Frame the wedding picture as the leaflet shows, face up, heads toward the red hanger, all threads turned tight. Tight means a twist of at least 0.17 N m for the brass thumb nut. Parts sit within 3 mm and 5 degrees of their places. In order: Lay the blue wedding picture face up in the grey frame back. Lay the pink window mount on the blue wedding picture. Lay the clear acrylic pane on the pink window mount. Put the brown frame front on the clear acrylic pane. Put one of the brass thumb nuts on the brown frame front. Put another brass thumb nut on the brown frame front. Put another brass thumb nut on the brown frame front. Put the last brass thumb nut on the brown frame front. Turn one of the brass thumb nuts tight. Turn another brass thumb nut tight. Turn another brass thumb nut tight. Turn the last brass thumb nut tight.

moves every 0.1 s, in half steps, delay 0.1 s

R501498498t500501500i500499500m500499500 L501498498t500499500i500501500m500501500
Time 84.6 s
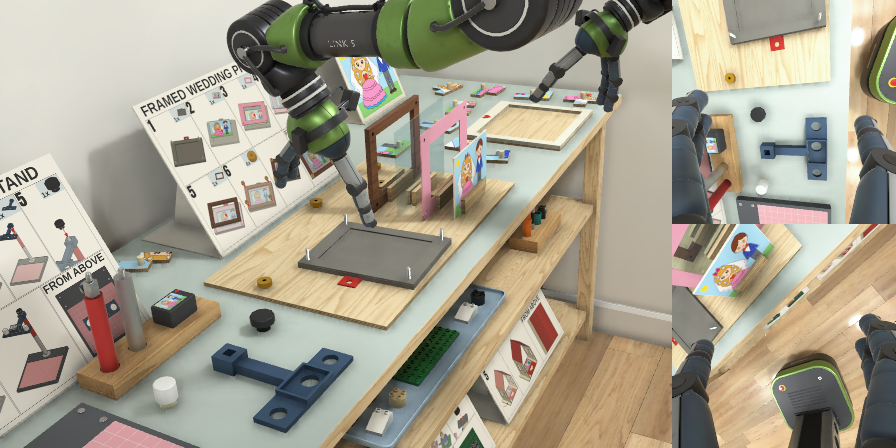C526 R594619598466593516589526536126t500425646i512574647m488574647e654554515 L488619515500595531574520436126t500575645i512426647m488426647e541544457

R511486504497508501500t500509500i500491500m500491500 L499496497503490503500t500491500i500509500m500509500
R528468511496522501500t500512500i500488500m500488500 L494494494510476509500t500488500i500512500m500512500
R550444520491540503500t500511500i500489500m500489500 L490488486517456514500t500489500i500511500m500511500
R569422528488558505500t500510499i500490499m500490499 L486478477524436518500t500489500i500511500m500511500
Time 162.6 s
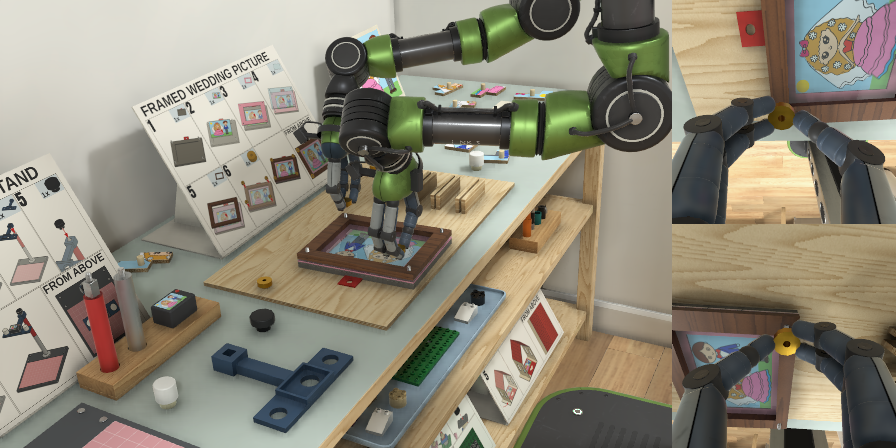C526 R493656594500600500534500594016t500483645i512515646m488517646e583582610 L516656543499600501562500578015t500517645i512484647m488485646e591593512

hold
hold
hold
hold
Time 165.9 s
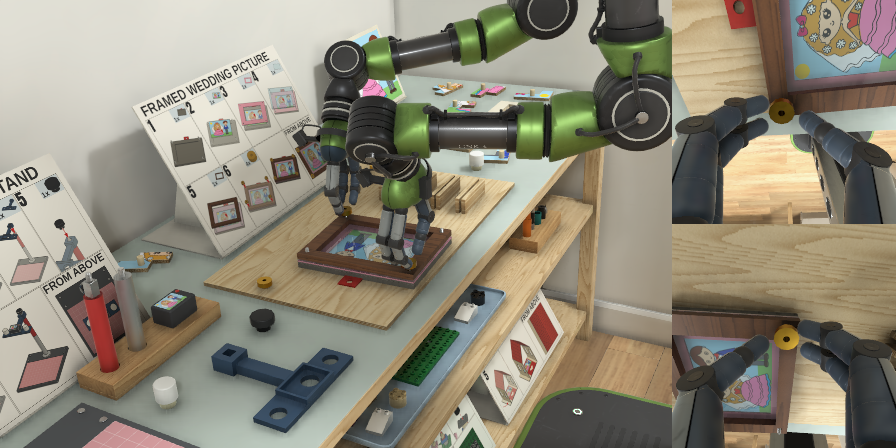C526 R492656594500600500534500594029t500477645i512522646m488523647e584582610 L517656542500600500564500577029t500523645i512477647m488477647e591593512

R502446501t500499500 L502446501t500501500
R502462501 L502464501
hold
hold
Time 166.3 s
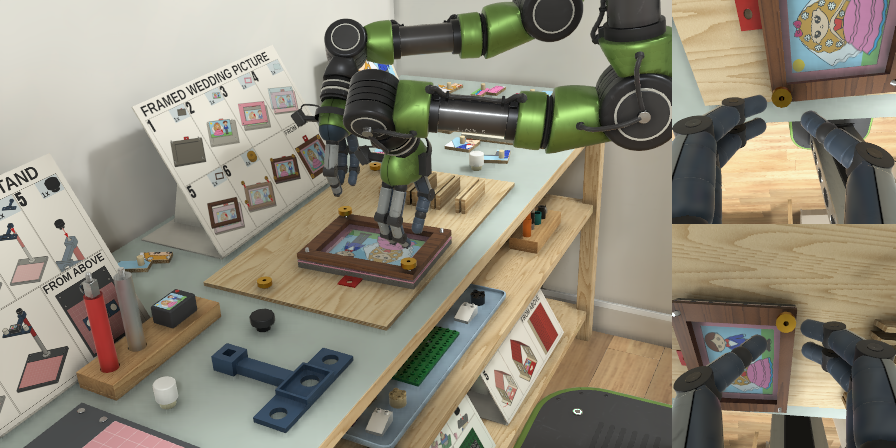C526 R492648594500600500534500594030t500476645i512523646m488523647e585583611 L517648542500600500564500577031t500524645i512476647m488477647e591593512

hold
L503498499
hold
R502494501 L503494499
R502482501e498482499 L502480501e498482499
R502462501e498464499 L502462501e498464499
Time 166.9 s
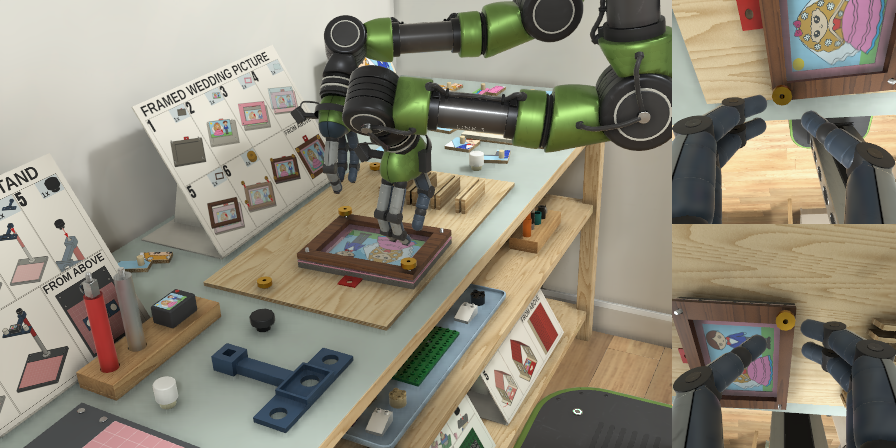C526 R493647594500600500534500594031t500476645i512523646m488523647e585582610 L517647542500600500564500577031t500524645i512476647m488477647e591593512

R503444499e498448499 L502444501e498450499
R503434499e498444499 L502436501e498446499
R503436499e498444499 L502436501e498446499
R502442501e498444499 L502442501e498446499
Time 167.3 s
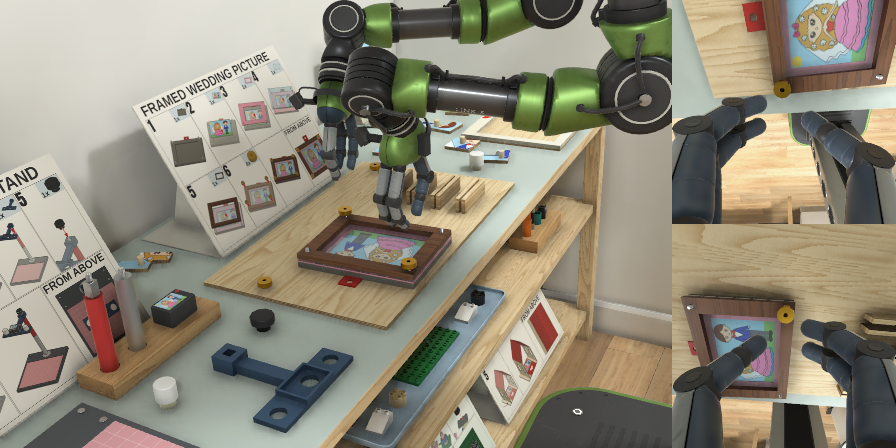C526 R492638594500600500534500594031t500476645i512523646m488523647e585574610 L517638542500600500564500577031t500524645i512476647m488477647e591584512

R502454501e497444501 L502454501e500446500
R502470501e497458501 L502470501e500458500
hold
hold
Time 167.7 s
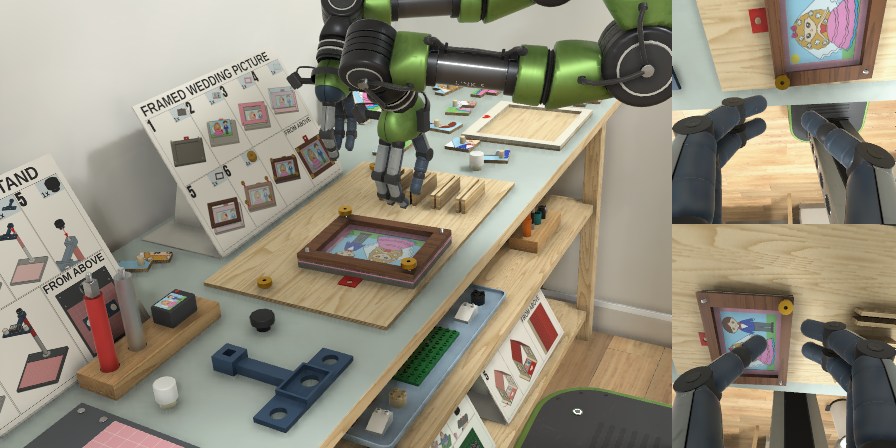C526 R492631594500600500534500594031t500476645i512523646m488523647e585566610 L517631542500600500564500577031t500524645i512476647m488477647e591577512

hold
hold
R505506512509484505500t500499500i500501500m500501500 L480508502497484501500t500501500
R507514525517466512500 L456520507495468503500
R507526542530440518500 L425534512493444502500
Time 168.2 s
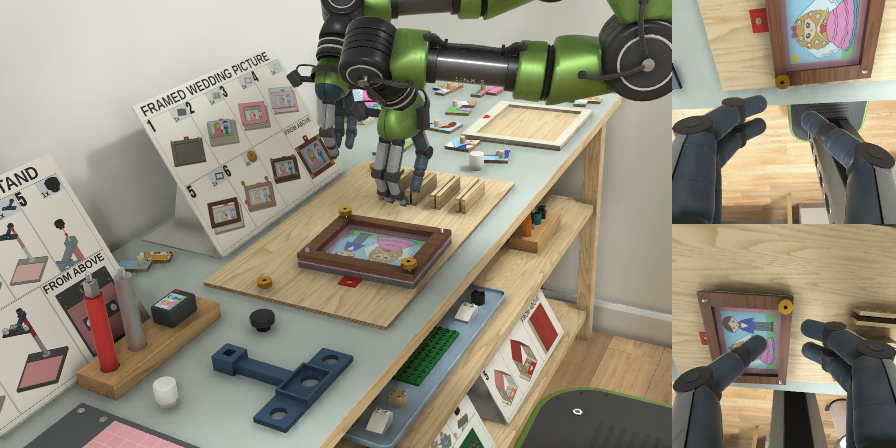C526 R493631595498600502530498595031t500475645i512524646m488524647e585566610 L516632542500600499561501580031t500525645i512476647m488477647e589577512

R509534556537424522500 L403544513491428501500
R509538564541412524500 L386548514491414503500
R511540569539406521500 L380550514492408504500
R511538571538402519500 L377552515494406504500
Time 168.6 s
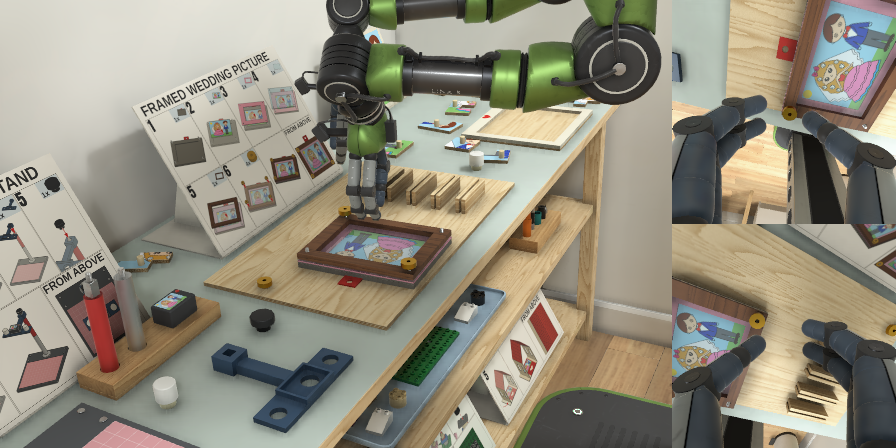C526 R493636603484597516495483598032t500475645i512524646m488524647e587567611 L502638544500600495531505595032t500525645i512476647m488477647e581578514

R515538570537400516500 L377552515499406504500
R515536570536398514500 L378554513501406504500
R517536573534398511500 L379554511502406507500
R518534575534398507500 L386554509506408508500
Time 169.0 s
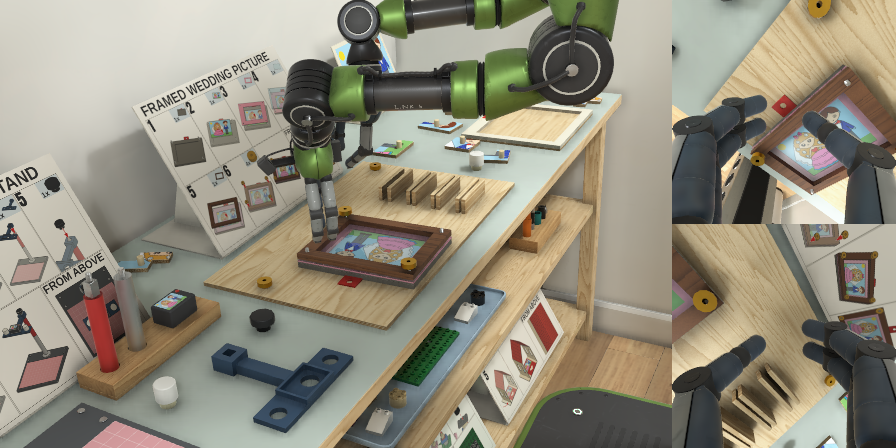C526 R495644616461590521442458570032t500475645i512524646m488524647e592570613 L479648546503600493471507595032t500525645i512476647m488477647e564578517

R518532573532398504500 L396550509508414509500
R518530573531398502500 L416542507508428509500
R521528572530398499500 L437534505508444509500
R521524572531396495500 L463520503504466508500
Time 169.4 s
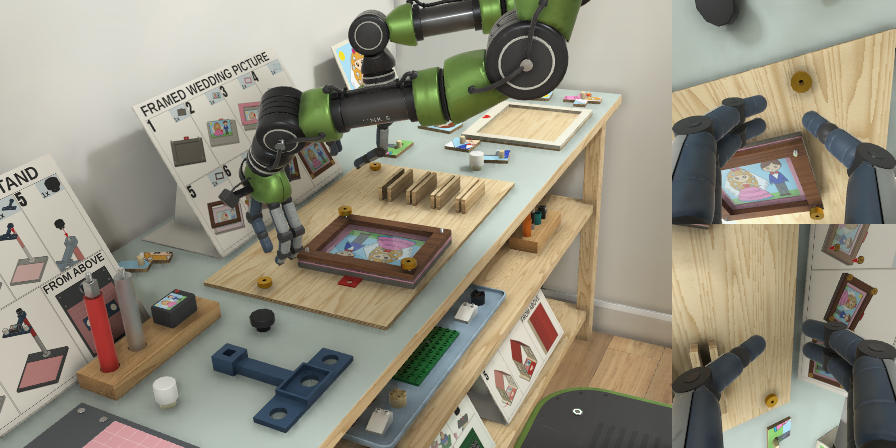C526 R497649628449585510417448519032t500475645i512524646m488524647e594571616 L462657548502600498431503572032t500525645i512476647m488477647e554575519

R523520573532396493500 L485510501503484505500
R523518571531396489500
R522516568531398487500
R523514566530398485500
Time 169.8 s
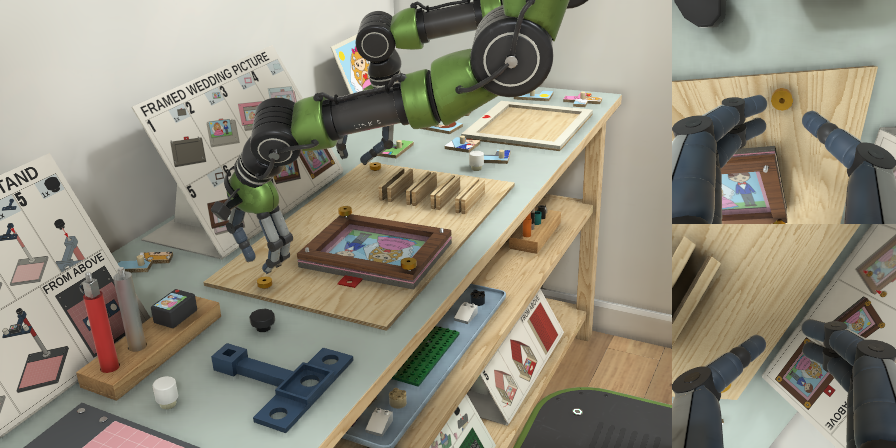C526 R500653640451587494421453460032t500475645i512524646m488524647e594571619 L459659548500600500423500564032t500525645i512476647m488477647e552575520

R524514562531400483500
R523512560531400481500
R523512558532400479500
R522510555533400477500
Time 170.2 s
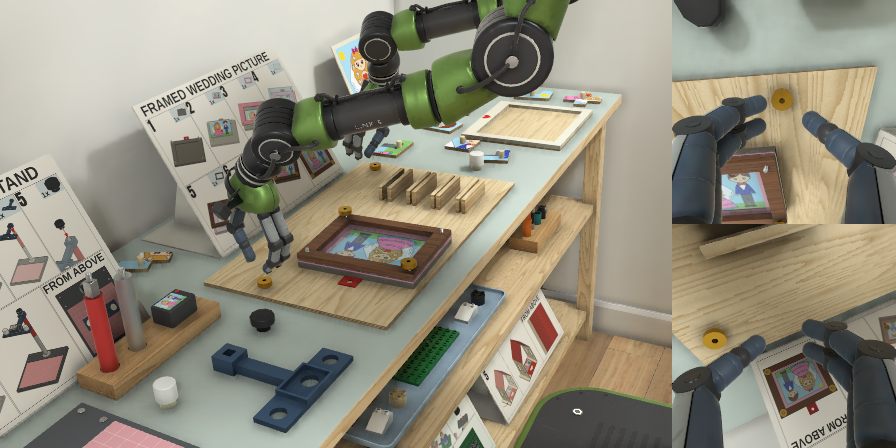C526 R504656650467593485454470416032t500475645i512524646m488524647e593570621 L459659548500600500424500564032t500525645i512476647m488477647e553575520

R521510553533402475500
R518510548534406473500
R518510543531414474500
R514508534528428478500
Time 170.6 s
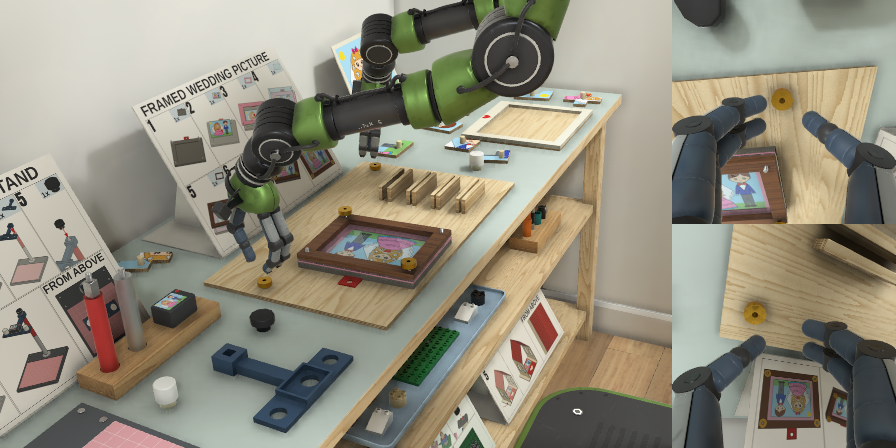C526 R508658659489599490505491401032t500475645i512524646m488524647e592569623 L459659548500600500424500564032t500525645i512476647m488477647e553575520

R511504525522446484500
R508502513514466490500
R504500506
hold
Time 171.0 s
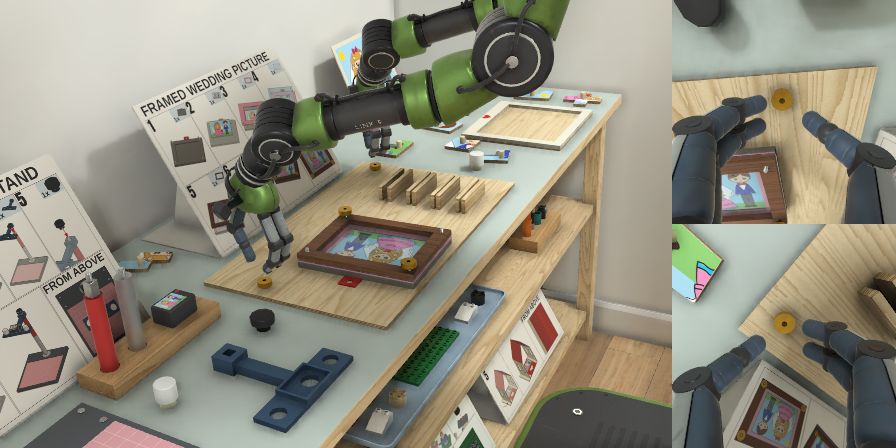C526 R509659663500600500534500406032t500475645i512524646m488524647e592569623 L459659548500600500424500564032t500525645i512476647m488477647e553575520

hold
hold
R503514499t500503500i500497500m500497500 L501514498500498500500t500497500i500502500m500502500
R503530499499502502500m500497499 L501530498i500503499m500503499
R503540499m500498500 L501540496i500502500m500502500
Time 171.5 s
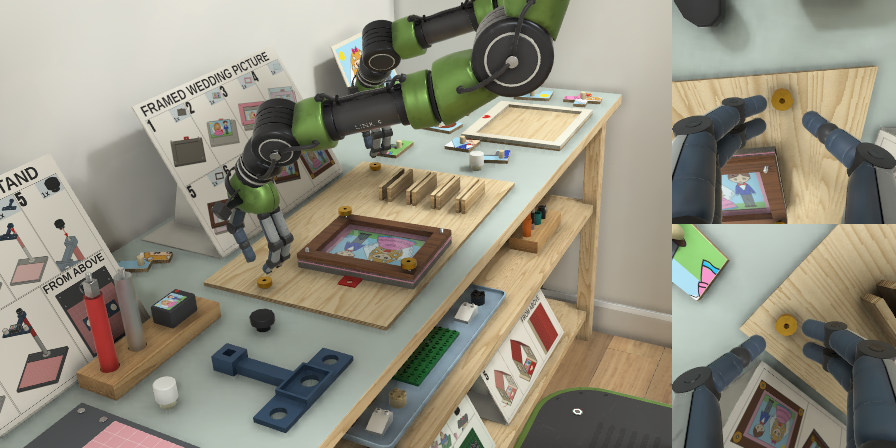C526 R509660663500600500535500406030t500476645i512523646m488523647e590568623 L459660548500600500423500564030t500524645i512477647m488477647e552575520

R502538501t500503499i500498499m500497499 L501536498t500497499i500503499m500503499
R503532499t500499500i500500501m500501500 L501530498t500500501i500500501m500500501
R503524499t500500501i500500501m500500501 L501524498
R503516499t500499501i500500501 L503516499i500499500
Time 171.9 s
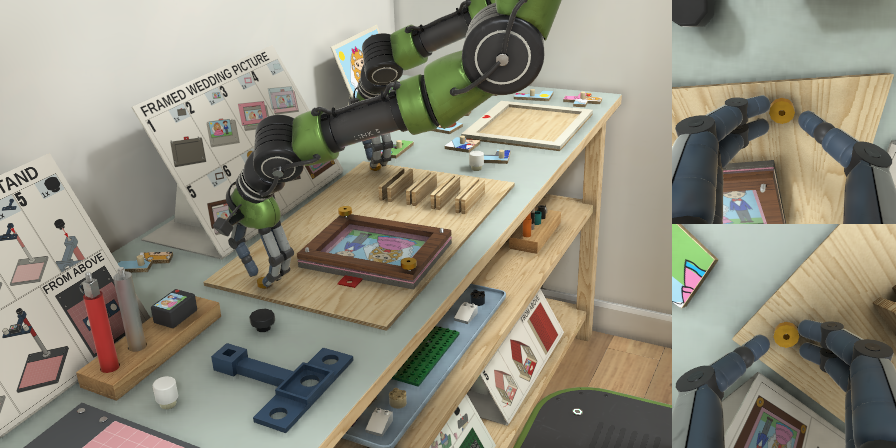C526 R509666663500600500534500406026t500478645i512521647m488521646e586566624 L458666548500600500423500564026t500522645i512479647m488479646e549574520

hold
hold
Lt500500499
hold
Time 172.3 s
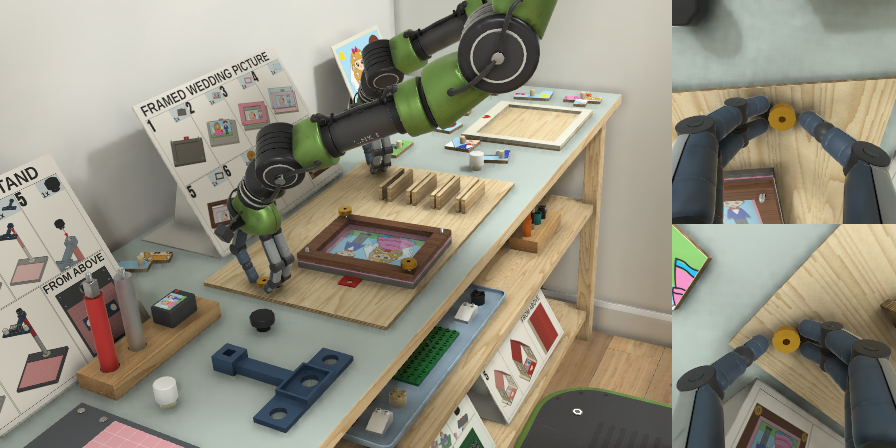C526 R509668663500600500534500406027t500477646i512521647m488522647e585565625 L459668548500600500423500564027t500523645i512479646m488479647e548574520

Ri500500499 Lm500500499
Rt500505500i500494500m500494500 Lt500495500i500504500m500506499
Ri500494500 Lt500496500
Rt500505500i500495500m500494500 Lt500496500i500504500m500505500
Rt500502499i500498499m500497499 Lt500496500i500504500m500501500
Rt500506498i500496498m500496498 Lt500498500i500501500
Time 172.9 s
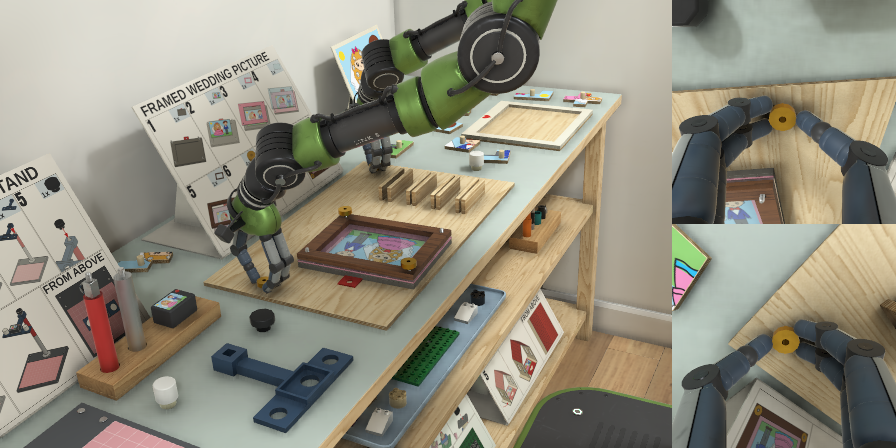C526 R509668663500600500534500406019t500481646i512517647m488517647e585565625 L459668548500600500423500564019t500519645i512482646m488483647e548574520

Rt500509496i500493497m500493497 Lt500496498i500502499m500504498
Rt500507497i500494498m500495498 Lt500494497i500504498m500506498
hold
Rt500506498i500494498 Lt500494498i500504499m500506498
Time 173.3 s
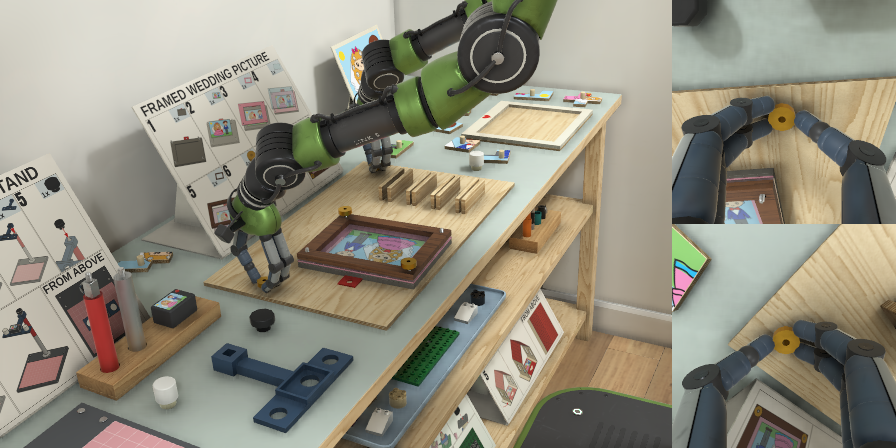C526 R509668663500600500534500406016t500483645i512516646m488516646e585565625 L459668548500600500423500564017t500517644i512484646m488483646e548574520

hold
L502492501
L502482501
R502494501 L505470504
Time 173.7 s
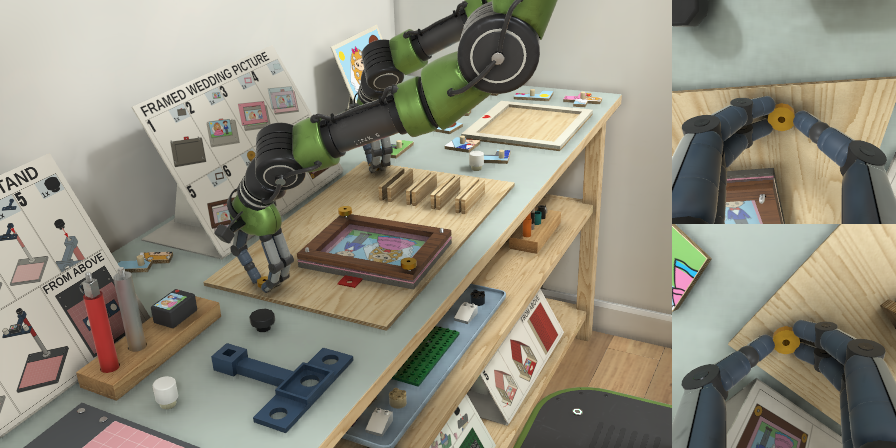C526 R509668663500600500534500406016t500483645i512516646m488516646e585565625 L459668548500600500423500564016t500517644i512484646m488483646e549574520

R502484501 L509456511
R504474495500498500500 L522446528502500501500
R505462485501494498500 L541438549
R506454462501486496500 L561444566503500503500
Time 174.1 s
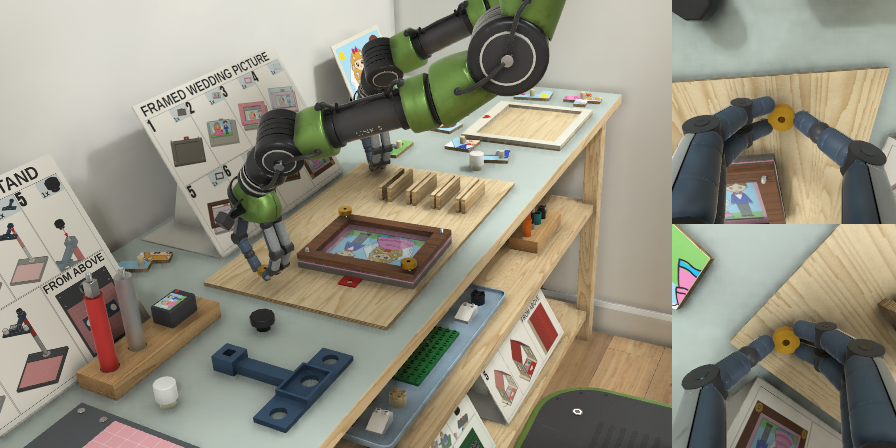C526 R509666663500600500535500406016t500483645i512516646m488516646e588567623 L460661551500600501423499564016t500517644i512484646m488483646e555576520

R508454429504474495500 L575456573
R514458399504464495500 L575478562500500500500t500494498i500505498m500507498
R518464378504458495500 L564500544499500497500t500493498i500506498m500508498
R523468371502456494500t500507498i500493498m500494498 L545512525497500495500t500494498i500505498m500507498
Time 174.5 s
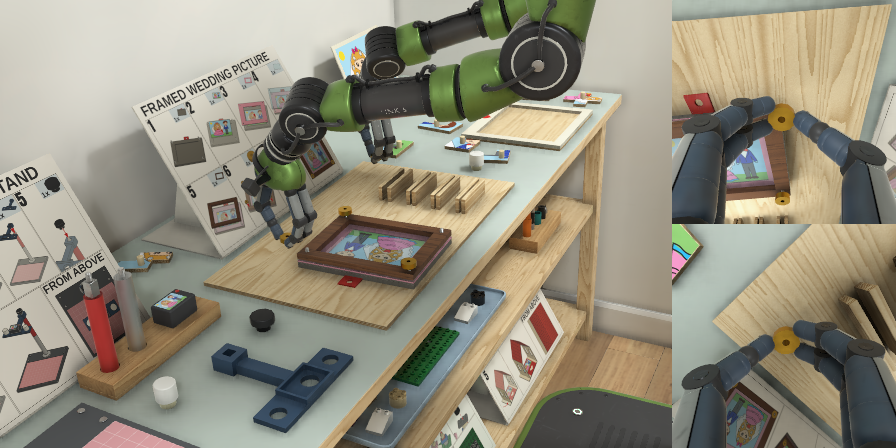C526 R511659651502600502548501412016t500483645i512516646m488516646e598572617 L472654561498600501423498564016t500517644i512484646m488483646e565578519

R526472368501454496500t500508498i500492498m500493498 L526512510t500495499i500504499m500506498
R528478368499452497500t500509497i500491497
R532482367499450497500
R536486369496450499500 Lt500494498
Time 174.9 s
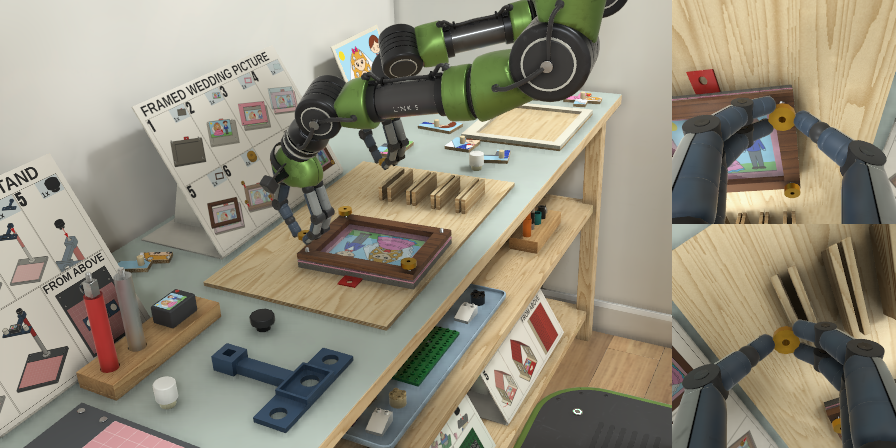C526 R514654629504600504569501428016t500483645i512516646m488515646e609576611 L476656563501600500423500564016t500518645i512484646m488484646e566578519

R538488367496450501500
R540492368496450501500
R542494369495450503500
R544498371495448503500
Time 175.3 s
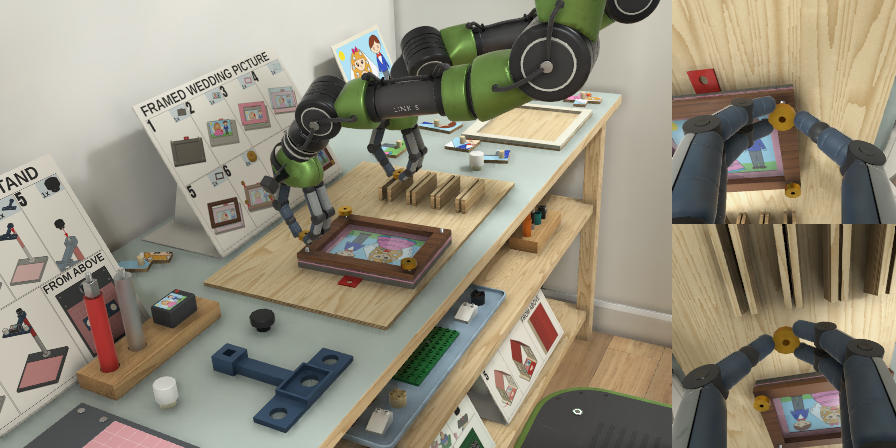C526 R520652607503600504587500451015t500483645i512516646m488515646e619577608 L476656563501600500423500564016t500518645i512484646m488484646e566578519

R545502372495448503500
R546508376495448503500
R546514383493450502500
R541516398493456502500
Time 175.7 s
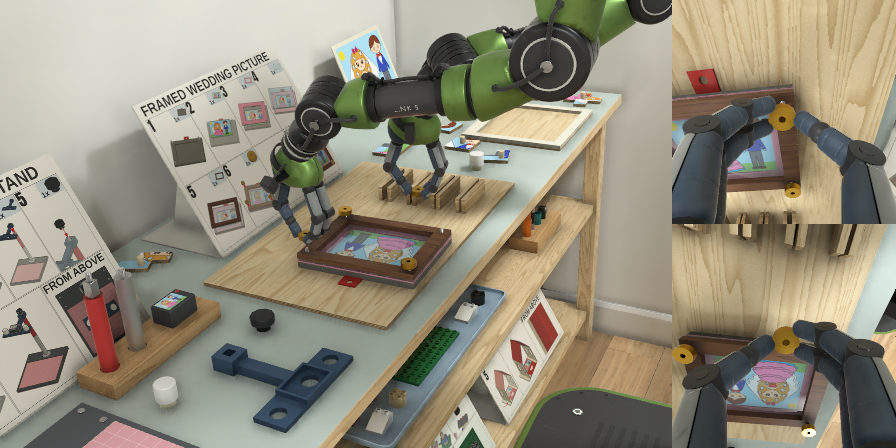C526 R527653586500600503598500479015t500483645i512516646m488515646e625578608 L476656563501600500423500564016t500518645i512484646m488484646e566578519

R535518419494464500500
R526516445496474499500
R516510471
Rt500506498i500494498m500495498
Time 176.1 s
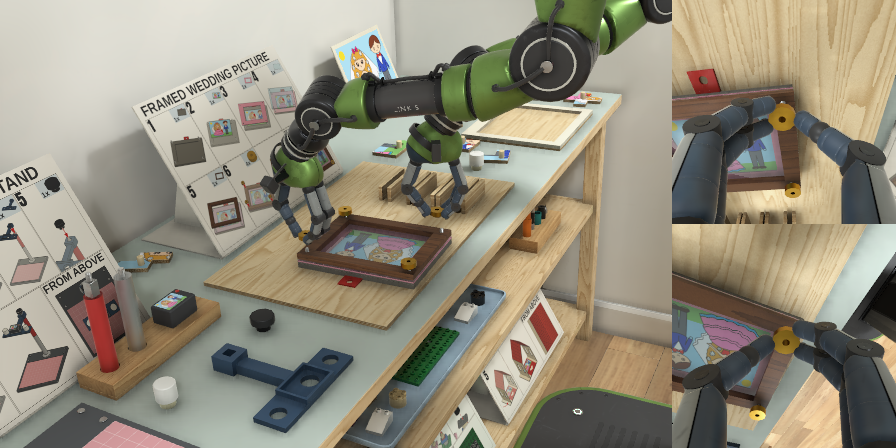C526 R532656573500600501600500499015t500483645i512516646m488515646e626578608 L476656563501600500423500564016t500517645i512484646m488484646e566578519

hold
hold
R502500501
L502500501
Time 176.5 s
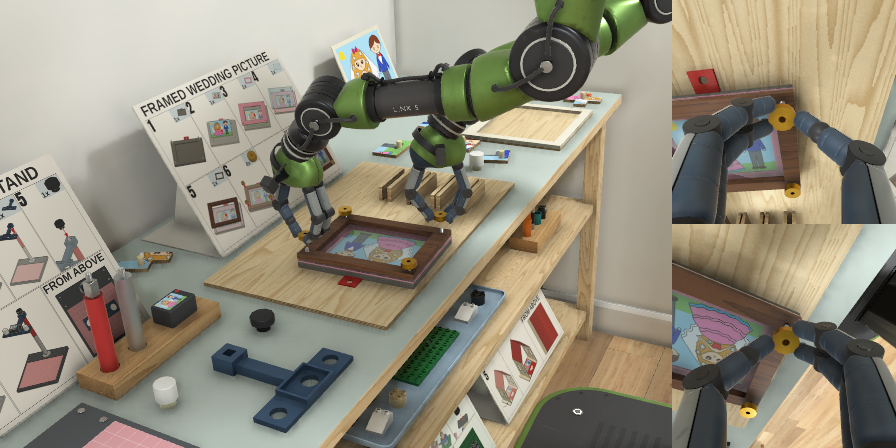C526 R533656572500600500600500500016t500483645i512516646m488516646e626578608 L476656564501600500423500564016t500517645i512484646m488484646e566578519

R502508501 L502508501
R504514501 L503514499
R504520501 L503518499
R504518501 L503518499
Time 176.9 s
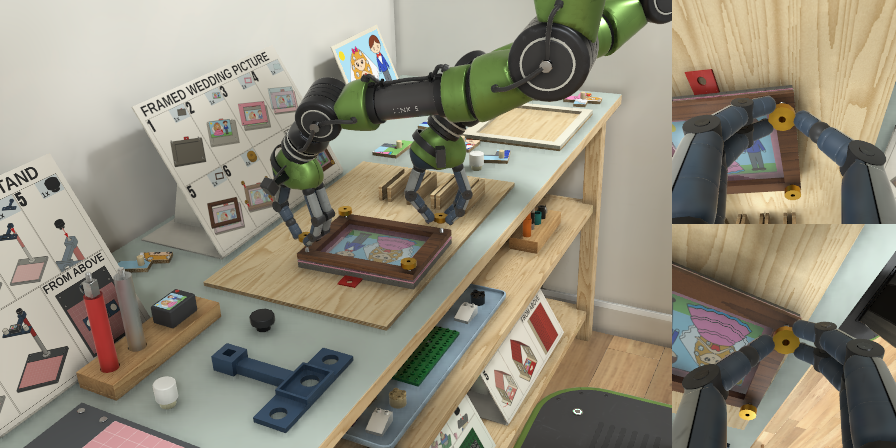C526 R533657572500600500600500500016t500483645i512516646m488516646e626578608 L476657564501600500423500564016t500517645i512484646m488484646e565578519

R502514501 L502516501
R502512501 L502512501
hold
hold
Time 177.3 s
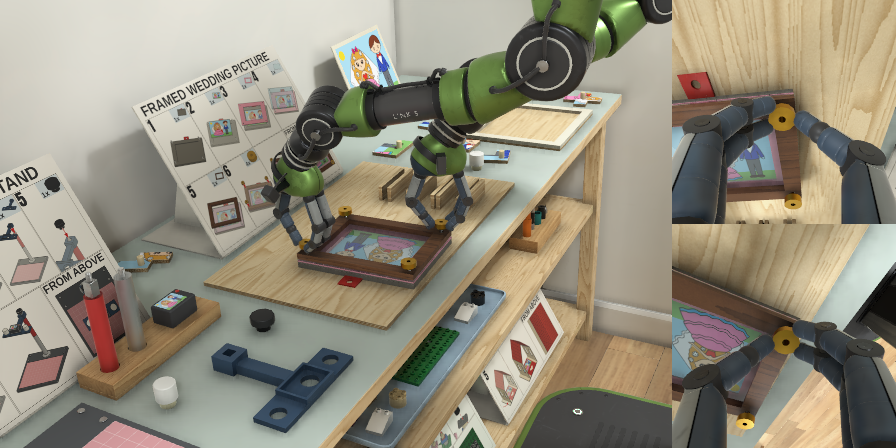C526 R533660572500600500600500500016t500483645i512516646m488516646e625578608 L476661563501600500423500564016t500518645i512484646m488484646e564577520

hold
hold
L502498501499500502500
R503498499499502502500 L504498501499502502500
R503498499499506502500 L504498501499506502500
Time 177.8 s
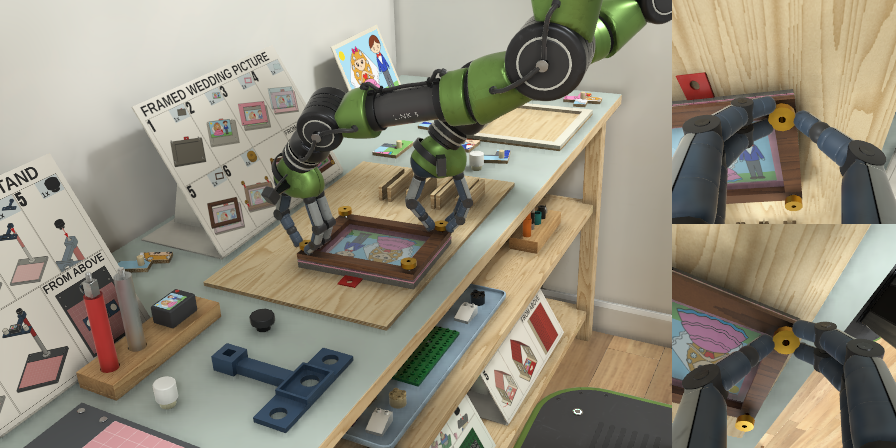C526 R533661572500600500600500500016t500483645i512516646m488516646e625578608 L476661563500600500423500564016t500517645i512484646m488484646e565577520

R503498499500512500500 L504498501499512502500
R502498501500528500500 L504498501500528500500
R502498501500550500500 L504498501500550500500
R502498501500580500500 L504500499500580500500
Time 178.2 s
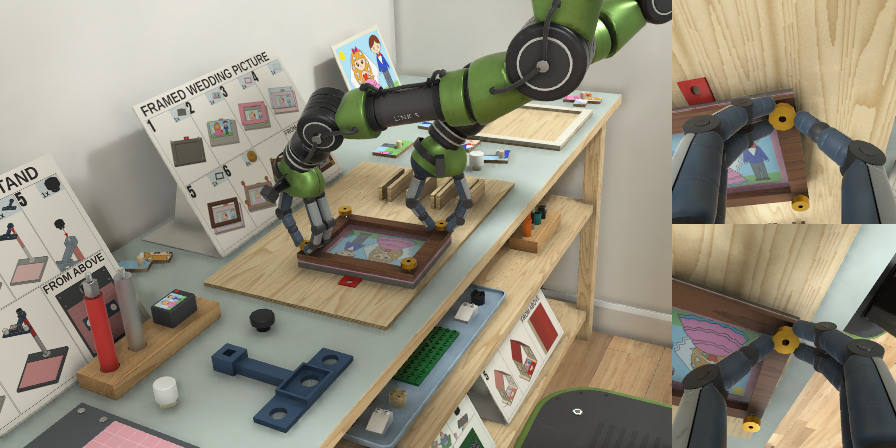C526 R533661572500600500599500486016t500483645i512516646m488515646e624578607 L476661564500600499433500574016t500518645i512484646m488484646e564577520

R502498501500606500500 L504498501500604500500
R502498501502626501500 L504498501500624500500
R502498501502638501500t500508498i500493498 L502498501502638501500t500492498
R502498501502644501500t500509497i500492497m500494498 L502498501502646501500t500493498
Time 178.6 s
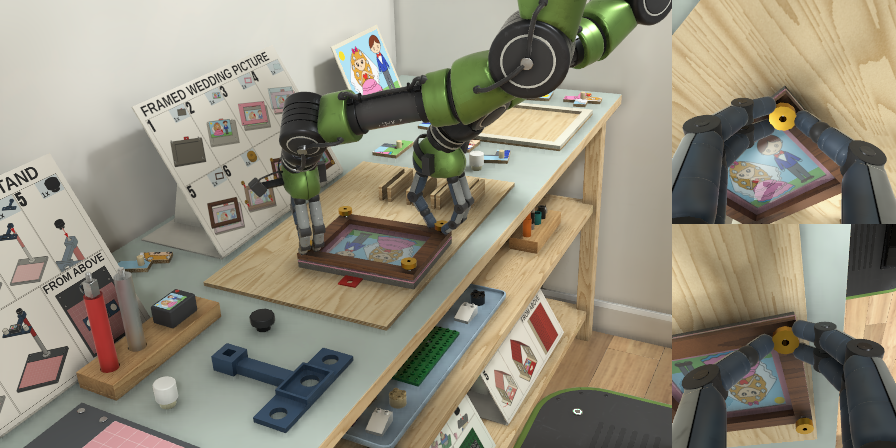C526 R533661573500600499570500429016t500482645i512516646m488515646e616577602 L476661564499600498491502600016t500518645i512484646m488485646e556576521

R502498501500648500500t500510496 L502498501503648499500t500492498i500504499
R504498499500648500500i500492497 L503498499501648498500t500492497i500505498m500507498
R504498499501648498500 L503498499499648497500t500491497i500506498
R504498499501648498500t500510497 L503498499499648497500
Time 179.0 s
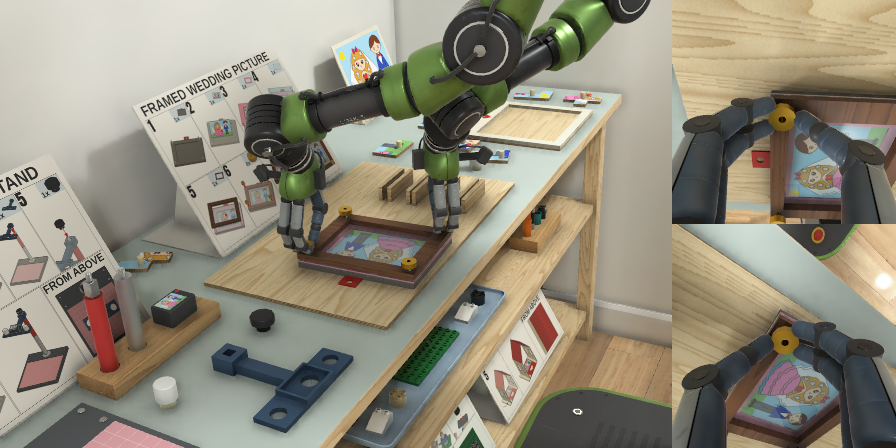C526 R533661573498600499494499400015t500482645i512515646m488515646e603573595 L477661564499600500569501573016t500517645i512484646m488485646e541571526

R503498499499648497500 L503498499499648497500
R503498497499650497500 L503498499498648499500
R503498497499650497500 L503498499498650499500
R503498497497650497500 L501498498498650499500
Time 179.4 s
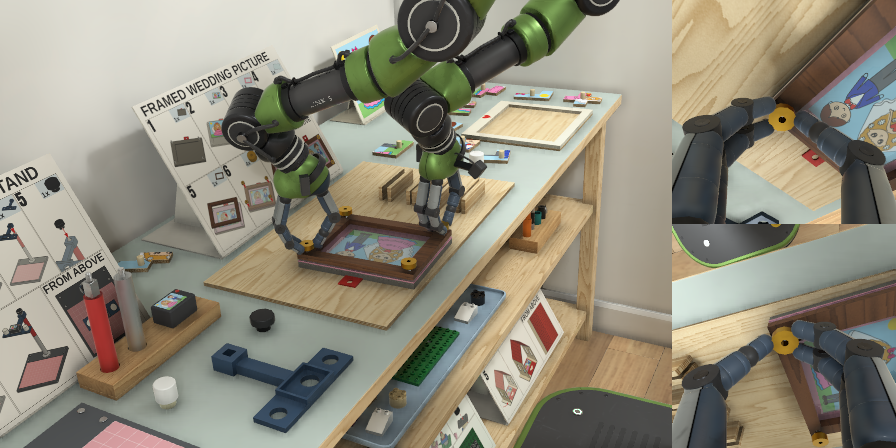C526 R534661573498600501421499439015t500482645i512515646m488515646e593568593 L477661563499600501600501497016t500517645i512484646m488485646e530564534

R503498497496648499500 L501498498498650499500
R501498496496648499500 L501498498497650501500
R501498496496648499500 L501498498497650503500
R499498496496650499500 L501498498497650503500
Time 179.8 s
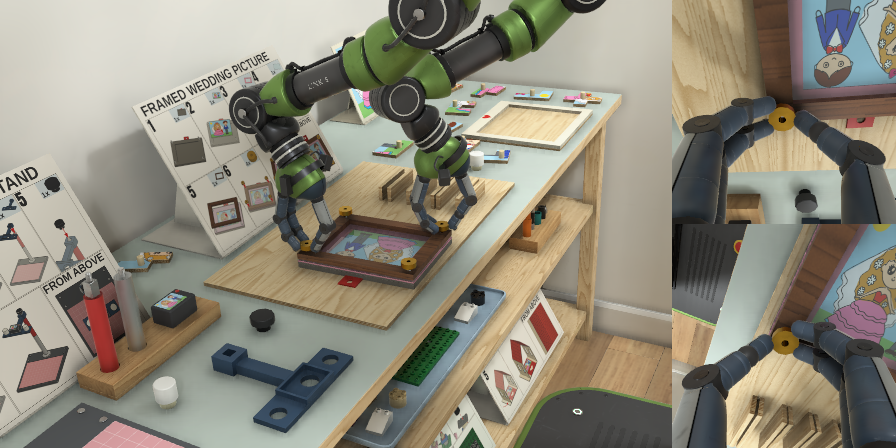C526 R534661572499600501402499519015t500482645i512515646m488515646e592569598 L477661563500600502564501423016t500517645i512484646m488484646e532564539

R499498496496650501500 L500498500497650503500
R499498497497650501500 L500500500497650503500
R499498497497648501500 L500500500497650503500
R499498497497648501500 L500500500499650504500
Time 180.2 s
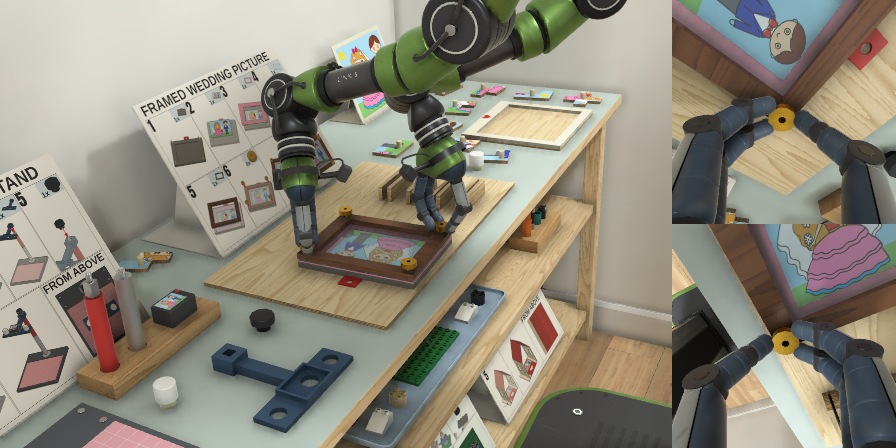C526 R534661572500600501450499586016t500482645i512515646m488515646e604574604 L476661563501600501485501401015t500517645i512484646m488484646e545570536

R499498497497648501500 L500500500499650504500
R498498499497648501500 L500500500499650504500
R500498500497648501500 L501500503501650504500
R500498500499638504500 L501500503501640504500
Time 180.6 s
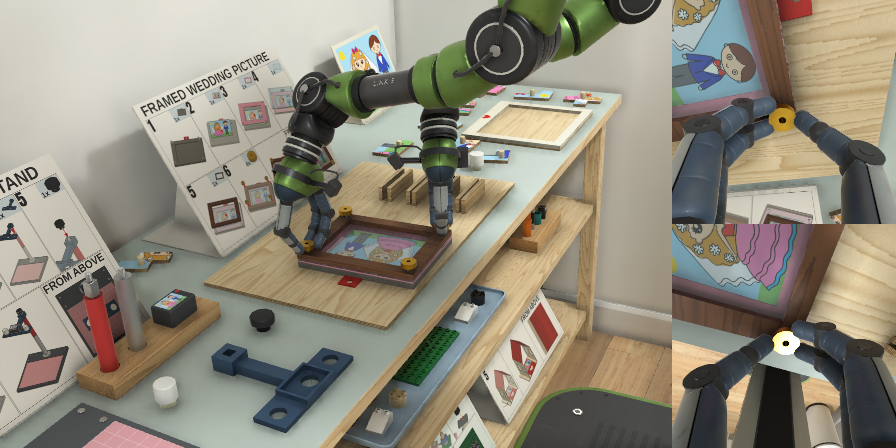C526 R533661572501600501531499595016t500483645i512515646m488516646e618577607 L476661563502600500416501446015t500517645i512485646m488485646e557576527

R500498500499624504500 L502498501501626504500
R500498500498608506500 L500498500501612504500
R498498499496578505500 L500498500503580505500
R499498497499544504500 L500498500503546505500
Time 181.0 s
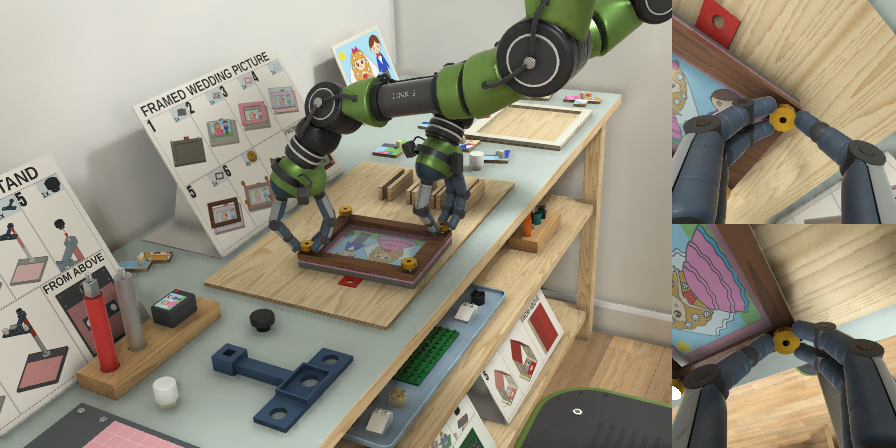C526 R533661572500600500582500557015t500483645i512516646m488516646e626578609 L476661563501600499400501509015t500518645i512485646m488485646e564577522

R499498497499518502500t500508497i500493498
Rt500509496i500491497m500493498
Lt500492497i500504499m500506498
Lt500494498i500502499m500505498
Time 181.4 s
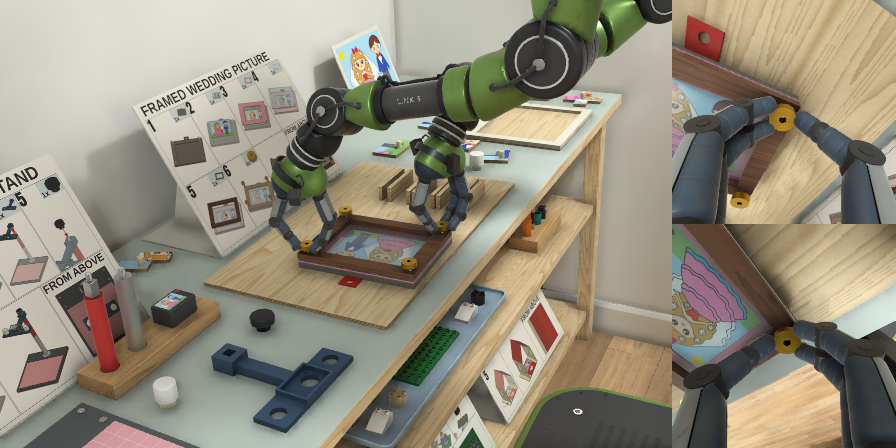C526 R533661572499600500587501550015t500484644i512517646m488516646e626578609 L476661563500600500401500517016t500517645i512484646m488485646e565577521

R501498498500498500500t500505498i500494498m500495498 Lt500496499i500501500m500503499
R503498499500496500500t500501500i500499500m500499500 L502498501500496500500t500499500i500501500m500501500
R502498501501486498500t500499500i500501500m500501500 L502498501500486500500t500501500i500499500m500499500
R504498501501466498500t500497500i500502500m500502500 L502498501500466500500t500503500i500498500m500498500
R504498501501442498500t500496500i500503500m500504500 L502498501500442500500t500504500i500497500m500497500
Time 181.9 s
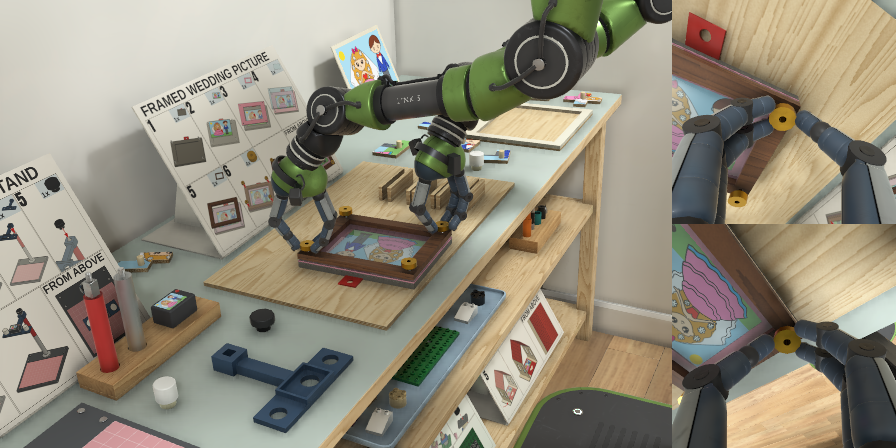C526 R533661572500600500583500556019t500482645i512519647m488518647e626578609 L476661563500600500400500509019t500519645i512483646m488483646e565577521

R504498499500416500500t500496500i500503500m500504500 L502498501500416500500i500497500m500497500
R503498499500396500500i500503500 L502498501500396500500
R503498499498378499500t500498500 L500498500499378502500i500498500m500497500
R501498498498364499500m500501500 L501498498497364501500t500501500i500498500
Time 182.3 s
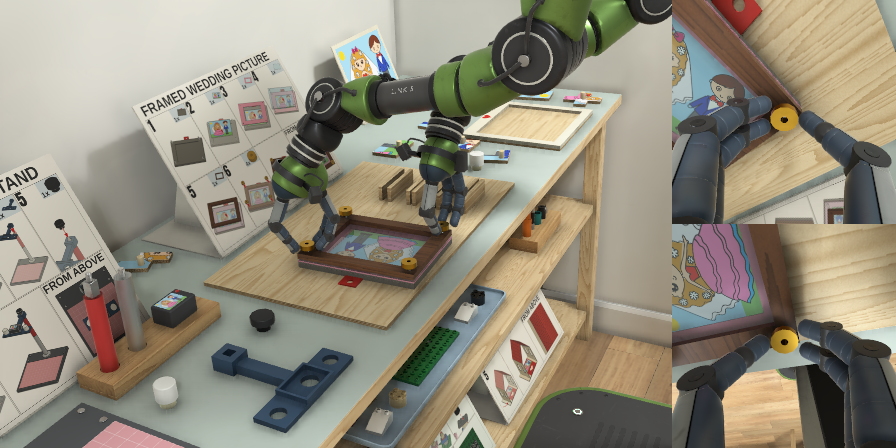C526 R534661572500600501543499590026t500478645i512522647m488522647e621578608 L477661563500600501410501457025t500522645i512480646m488480646e560576525

R501498498498356499500t500499501 L501498498497356501500i500498500m500498500
R501498498498352499500t500499501 L501496498498352499500
R503498499498350499500 L503496499498352499500i500499500m500499500
R504498499501350498500 L503496499498352499500
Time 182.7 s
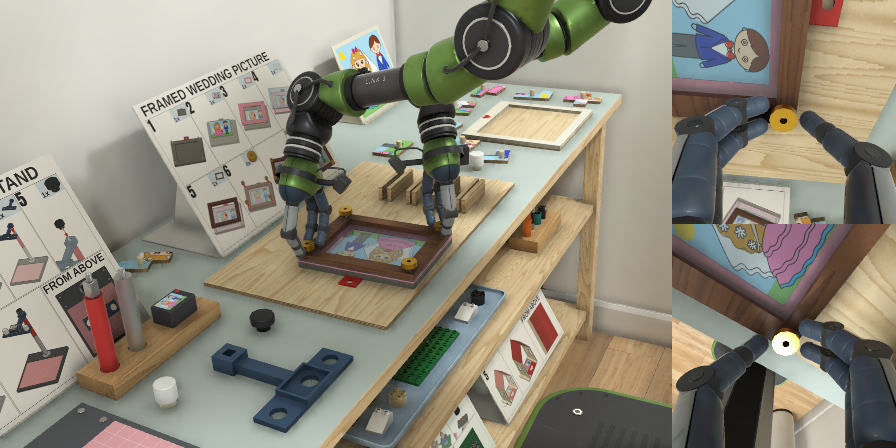C526 R533661572498600501462499593028t500477646i512522647m488522647e607575605 L476661563499600501471500404028t500523645i512478646m488478646e548572534

R504498499501350498500 L504496499499352497500
R504498501503352497500 L504496499501352498500
R504498501503352497500 L504494499501350498500
R503496503503352497500 L504496501501350498500
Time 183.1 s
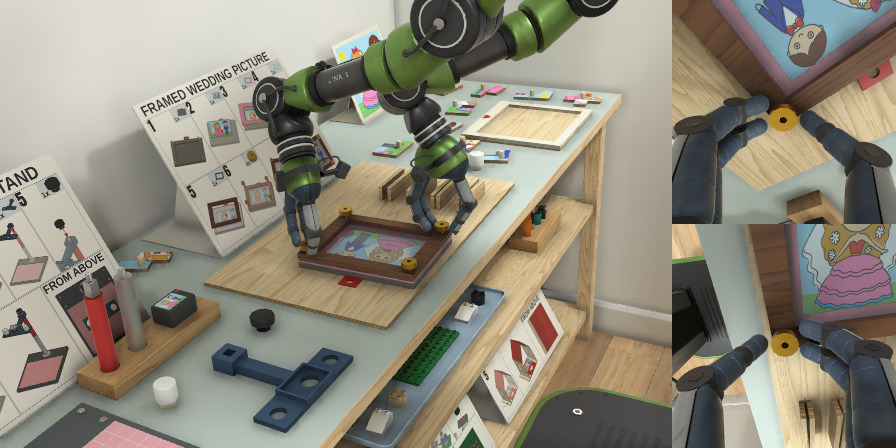C526 R534661572498600499405499533028t500477646i512522647m488522647e594570600 L476661563498600500552501415028t500523645i512478646m488478646e535565539

R503496503503350499500 L504496501501350496500
R503496503503350499500 L506496502503350497500
R503498503504350499500 L504496501503350499500
R503498503504352501500 L503496503503352499500
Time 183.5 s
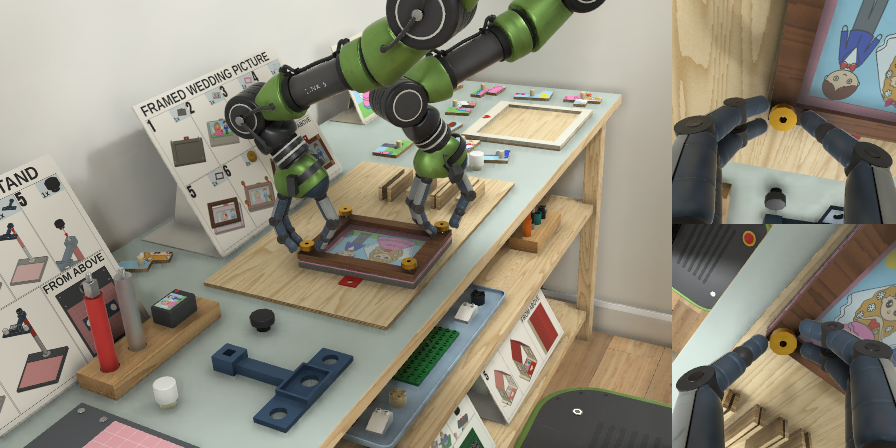C526 R533661572499600499413499450028t500477646i512522647m488522647e591568594 L477661563499600499599501483028t500523645i512478646m488478646e530563536

R504498501504352501500 L503496503503352499500
R501498503504350501500 L503496505504352499500
R501498503504350501500 L501498503504350501500
R501498503504350501500 L501498503504350501500
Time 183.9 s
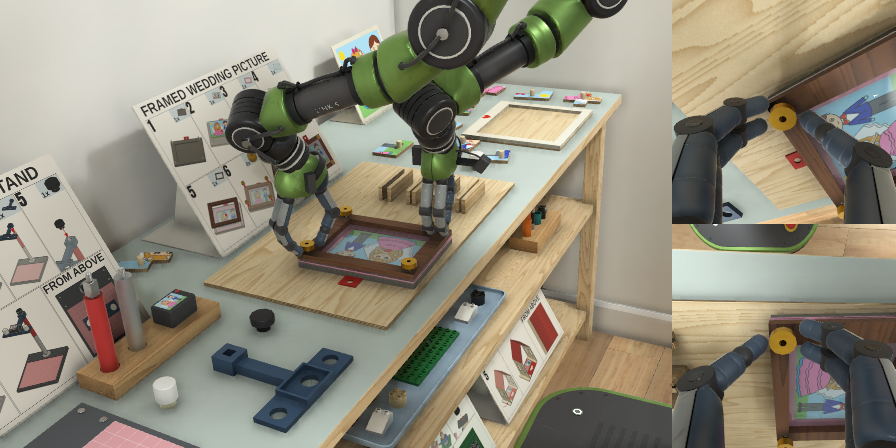C526 R533661572500600499480499402028t500477646i512522647m488522647e600572594 L477661564500600498578501562028t500523645i512478646m488478646e538569528

R501498503501350503500 L501498503504350501500
R502500501501350503500 L501498503504350501500
R500500500501350503500 L499496502501350503500
R500498500501352504500 L499498502501350503500
